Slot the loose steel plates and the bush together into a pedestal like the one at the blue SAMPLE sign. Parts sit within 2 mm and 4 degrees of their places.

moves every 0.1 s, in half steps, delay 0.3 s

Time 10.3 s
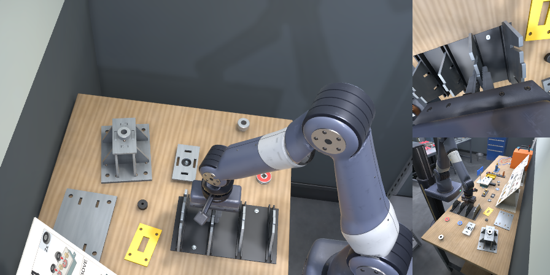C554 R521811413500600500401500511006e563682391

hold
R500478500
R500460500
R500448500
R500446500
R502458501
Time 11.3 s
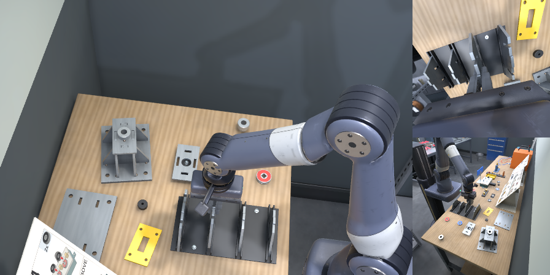C554 R521799413500600500401500511006e572678387

hold
R497466500
R492434501
R469420500
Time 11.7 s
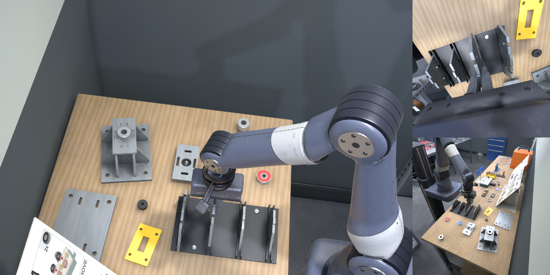C554 R521798413500600500401500511006e572678387

R443430499
R416454499500502500500
R401482502
R397496501
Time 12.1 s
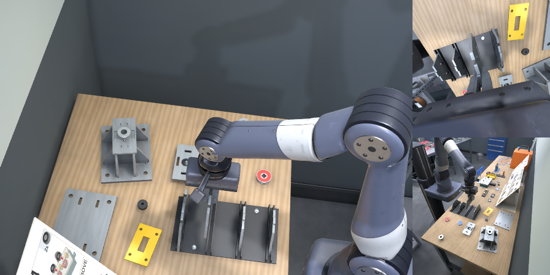C554 R514783413500600500401500511006e576676384

R397498501
R395498500499502502500
R397498501
R397498501
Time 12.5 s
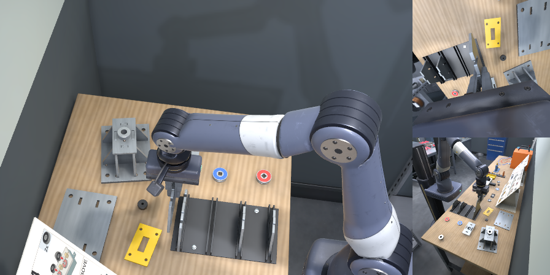C554 R491781413501600500401501512006e560683387

R397498501502502501500
R397496501
R395496500
R402500500
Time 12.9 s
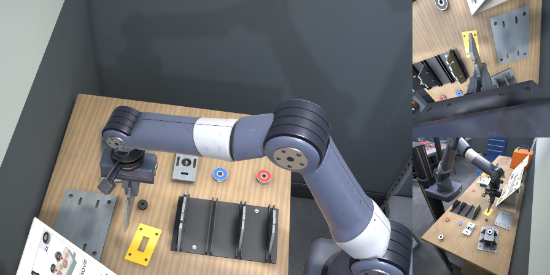C554 R468782413501600500401501514006e543694390

R405506500500502503500
R422532502
R439562500
R463576500
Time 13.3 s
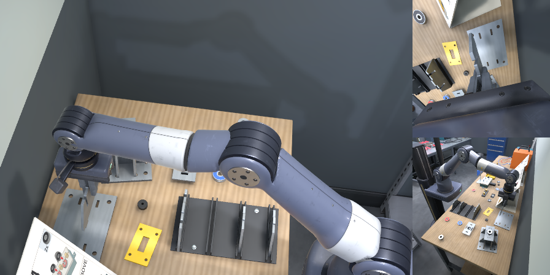C554 R446783413501600500401501515006e526714391

R486574501
R499554502
R503532500
R503512500
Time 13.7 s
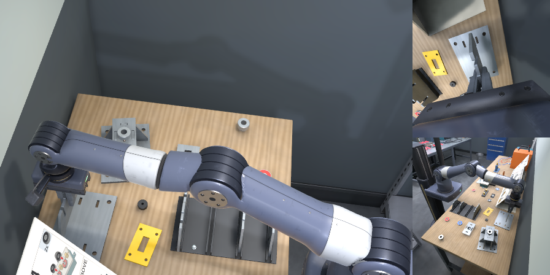C554 R437799413500600500401500515006e518732392

hold
hold
hold
hold
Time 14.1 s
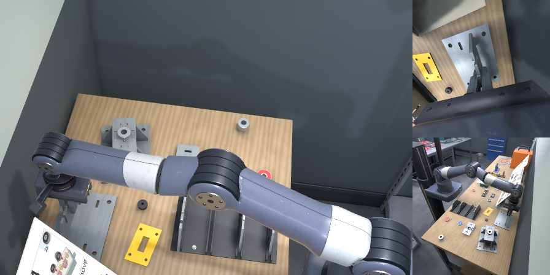C554 R437804413500600500401500515006e518733393

hold
R503494500
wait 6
R500504500
R500514500
R500520500
R503518500
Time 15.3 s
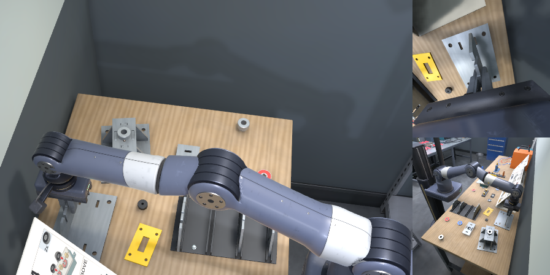C554 R437804413500600500401500515006e518733393

R503516500
R502512501
R502510501
R503508500
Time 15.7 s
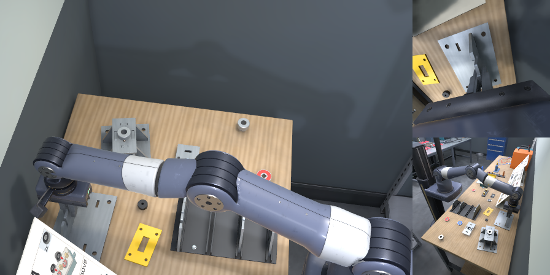C554 R436809413500600500401500515006e517735393

R503504500
hold
hold
R503502500500500500522
